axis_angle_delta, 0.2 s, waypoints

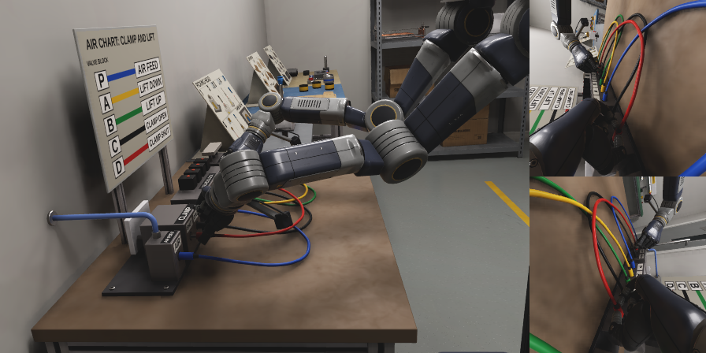R 675 -98 890, 61 5 -79, -3 100 4, 3, tips 17 34 106, 18 58 108, 6 45 62, -10 43 56, -22 42 51. L 675 207 890, 64 -4 -77, 2 100 -4, 3, tips 17 -33 107, 18 -57 109, 7 -45 62, -11 -43 55, -22 -42 50. Base. Camera 426 1006 1282, 14 -94 -32, -99 -11 -9

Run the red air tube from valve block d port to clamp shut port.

right position: 0.2 0.0 0.0; gripper: 0.0; thumb: 0.0 0.8 -0.5; index: 0.2 -0.9 -0.6; middle: 0.0 0.0 0.0; ring: 0.0 0.0 0.0; little: 0.1 -0.1 0.1
left position: 0.1 0.0 0.0; gripper: 0.0; thumb: 0.0 -0.8 -0.5; index: 0.2 1.1 -0.7; middle: 0.0 0.0 0.1; ring: 0.0 0.0 0.0; little: 0.1 0.0 0.0
